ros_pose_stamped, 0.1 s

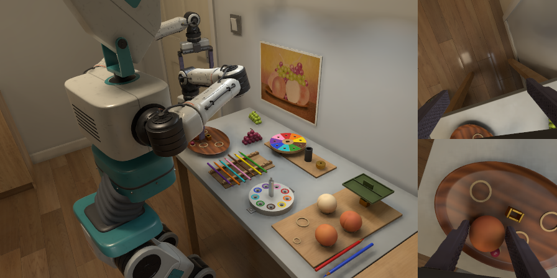R 387 124 41, 0 0 -100, 9 -100 0, 60. L 589 340 195, 0 0 -100, 93 -36 0, 128. Base. Camera -291 -864 702, 52 69 -50, 76 -64 -9
right_pose: {position: {x: 0.3872, y: 0.1244, z: 0.0407}, orientation: {x: -0.999, y: -0.044, z: -0.001, w: 0.000}}
right_gripper: {position: 0.0603}
left_pose: {position: {x: 0.5895, y: 0.3400, z: 0.1954}, orientation: {x: -0.824, y: -0.566, z: 0.000, w: 0.001}}
left_gripper: {position: 0.1280}
base: {forward: 0.0000, left: 0.0000, turn_left: 0.000}

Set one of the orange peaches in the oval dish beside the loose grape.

right_pose: {position: {x: 0.3872, y: 0.1244, z: 0.0409}, orientation: {x: -0.999, y: -0.043, z: -0.001, w: 0.000}}
right_gripper: {position: 0.0663}
left_pose: {position: {x: 0.5894, y: 0.3400, z: 0.1954}, orientation: {x: -0.824, y: -0.566, z: 0.000, w: 0.001}}
